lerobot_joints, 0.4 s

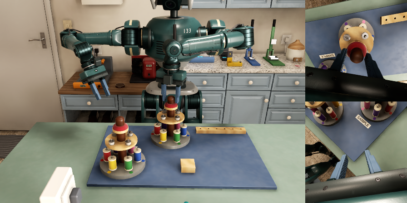R joints 107 91 -106 123 -78 66 -25, 384 -316 189, 27 39 -88, 82 -57 0, 43. L joints 102 9 -97 86 -78 86 -127, 446 -25 200, -1 0 -100, 39 92 0, 46. Torso joints 472. Base. Camera 1435 -65 643, -91 -3 -42, -3 100 -1
{"right_j1.pos": 106.9, "right_j2.pos": 91.1, "right_j3.pos": -105.7, "right_j4.pos": 123.3, "right_j5.pos": -78.0, "right_j6.pos": 65.5, "right_j7.pos": -25.0, "right_grip.pos": 39, "left_j1.pos": 101.8, "left_j2.pos": 9.4, "left_j3.pos": -97.5, "left_j4.pos": 86.0, "left_j5.pos": -77.6, "left_j6.pos": 85.6, "left_j7.pos": -127.5, "left_grip.pos": 41, "t1.pos": 472.2, "forward.pos": 0.0, "left.pos": 0.0, "turn_left.pos": 0.0}

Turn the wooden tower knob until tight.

{"right_j1.pos": 106.8, "right_j2.pos": 91.1, "right_j3.pos": -105.7, "right_j4.pos": 123.4, "right_j5.pos": -78.0, "right_j6.pos": 65.4, "right_j7.pos": -25.1, "right_grip.pos": 39, "left_j1.pos": 105.6, "left_j2.pos": 10.0, "left_j3.pos": -95.9, "left_j4.pos": 86.0, "left_j5.pos": -74.1, "left_j6.pos": 88.2, "left_j7.pos": -127.9, "left_grip.pos": 72, "t1.pos": 473.0, "forward.pos": -0.1, "left.pos": -0.1, "turn_left.pos": 0.0}
